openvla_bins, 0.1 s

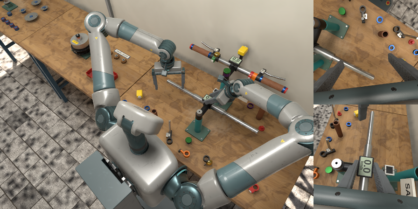R 274 -30 1275, -37 17 91, 64 -67 38, 43. L 68 -97 1308, 10 57 82, -99 3 10, 128. Base. Camera 1279, -9 -57 -82

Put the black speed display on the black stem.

128 129 129 128 128 128 65 128 128 128 128 128 128 255 128 128 128
